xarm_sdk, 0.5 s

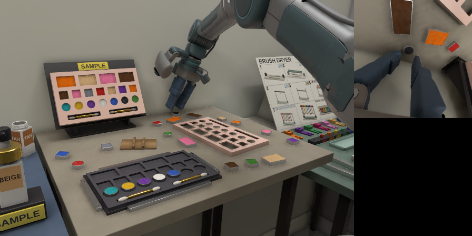R 654 -459 37, 33 19 -93, 16 96 25, 29. Base. Camera 132 315 291, 51 -80 -31, -84 -55 2
arm.set_servo_cartesian([653.9, -459.2, 36.5, 165.0, 16.5, 166.3])
arm.set_gripper_position(275)
base.move(0.0, 0.0, 0.0)

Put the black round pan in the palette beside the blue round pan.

arm.set_servo_cartesian([652.4, -460.1, 21.1, 165.0, 16.5, 166.4])
